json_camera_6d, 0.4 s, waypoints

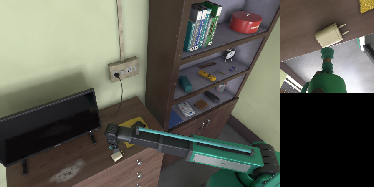R -142 332 1059, -1 73 68, 93 -24 28, 40. Camera 1035, 1 -73 -68
{"arm": {"position": [-0.142, 0.332, 1.059], "rotation": [-0.373, -0.634, 0.677, 0.928, -0.245, 0.281], "gripper": 0.040}}

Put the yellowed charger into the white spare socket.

{"arm": {"position": [-0.144, 0.365, 1.089], "rotation": [-0.374, -0.634, 0.677, 0.927, -0.245, 0.282], "gripper": 0.000}}
